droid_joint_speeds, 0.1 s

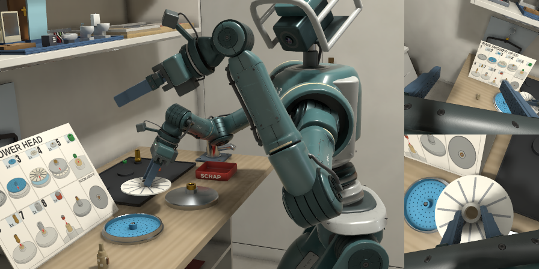R joints 55 25 -58 112 -140 97 51, 490 -58 100, 47 12 -87, 25 -97 0, 32. L joints 24 76 37 115 -92 89 13, 402 436 446, 88 -17 -44, -17 -98 3, 110. Torso joints 370. Base. Camera 201 1369 606, 8 -96 -25, -100 -7 -4

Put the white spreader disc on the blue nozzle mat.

[0.17, -0.56, -0.24, -0.52, -0.05, -0.23, -0.26, 0.76, 0.00, 0.00, 0.00, 0.00, 0.00, 0.00, 0.00, 0.00, 0.000, 0.000, 0.000, 0.00]
